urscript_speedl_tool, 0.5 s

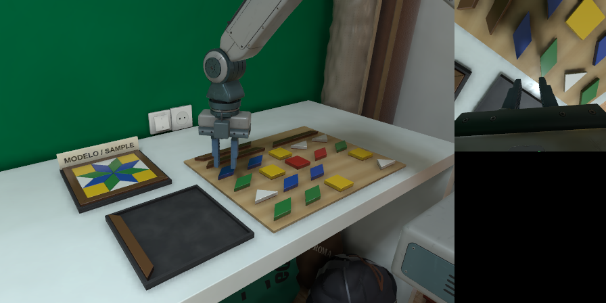R -5 339 672, 0 100 0, 98 0 -19, 29. Base. Camera 418, 0 42 91, 100 0 0

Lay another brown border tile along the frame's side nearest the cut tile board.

speedl(in_tool([0.262, 0.108, 0.002, 0.00, -0.01, 0.94]), a=5)
rq_move(188)
set_base([0.000, 0.000, 0.000])
